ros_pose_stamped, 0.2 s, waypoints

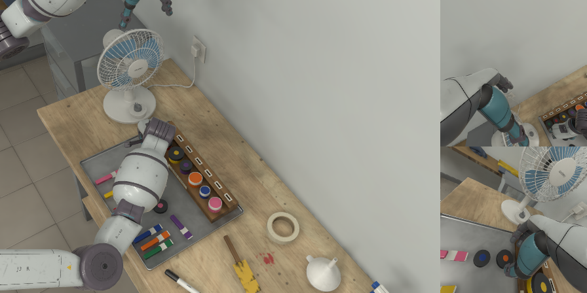R 772 23 71, 0 0 -100, 38 93 0, 57, tips 21 19 153, 34 96 155, 9 96 154. L 817 92 581, 0 0 -100, -100 0 0, 119, tips 21 14 152, 30 -130 154, 6 -130 154. Base. Camera 283 -814 1371, 44 43 -79, 79 -60 12
right_pose: {position: {x: 0.7724, y: 0.0234, z: 0.0707}, orientation: {x: -0.192, y: -0.981, z: 0.002, w: 0.000}}
right_gripper: {position: 0.0566}
right_thumb: {thumb_x: 0.0213, thumb_y: 0.0194, thumb_z: 0.1535}
right_index: {index_x: 0.0342, index_y: 0.0964, index_z: 0.1548}
right_middle: {middle_x: 0.0093, middle_y: 0.0963, middle_z: 0.1543}
left_pose: {position: {x: 0.8166, y: 0.0916, z: 0.5810}, orientation: {x: 0.707, y: -0.708, z: -0.001, w: 0.002}}
left_gripper: {position: 0.1190}
left_thumb: {thumb_x: 0.0214, thumb_y: 0.0135, thumb_z: 0.1519}
left_index: {index_x: 0.0299, index_y: -0.1296, index_z: 0.1536}
left_middle: {middle_x: 0.0058, middle_y: -0.1301, middle_z: 0.1545}
base: {forward: 0.0000, left: 0.0000, turn_left: 0.000}

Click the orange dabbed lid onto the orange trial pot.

right_pose: {position: {x: 0.7723, y: 0.0224, z: 0.0566}, orientation: {x: -0.149, y: -0.989, z: 0.002, w: 0.000}}
right_gripper: {position: 0.0570}
right_thumb: {thumb_x: 0.0214, thumb_y: 0.0195, thumb_z: 0.1535}
right_index: {index_x: 0.0342, index_y: 0.0965, index_z: 0.1548}
right_middle: {middle_x: 0.0093, middle_y: 0.0960, middle_z: 0.1542}
left_pose: {position: {x: 0.8166, y: 0.0917, z: 0.5809}, orientation: {x: 0.707, y: -0.708, z: -0.001, w: 0.002}}
